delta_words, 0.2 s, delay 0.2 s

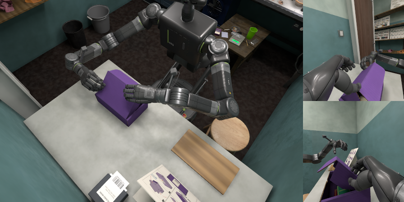R -232 821 581, 83 49 -27, 10 -61 -79, 20, tips 16 33 124, 21 68 125, 4 67 125, -12 63 121, -27 64 109. L -61 721 481, -49 72 50, 87 46 18, 51, tips 15 -14 124, 21 -80 125, 4 -80 125, -12 -80 121, -27 -82 110. Base. Camera 1804, 2 86 51, 100 -2 0

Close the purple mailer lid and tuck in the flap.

R right 1 down 1 tipaway 0 open 1t500498500i500498500m500500500r500500500l500500500 L left 18 up 16 away 40 tipnear 9 ccw 13 tipright 9 open 1t500500500i500500500m500500500r500500500l500500500 B500500500
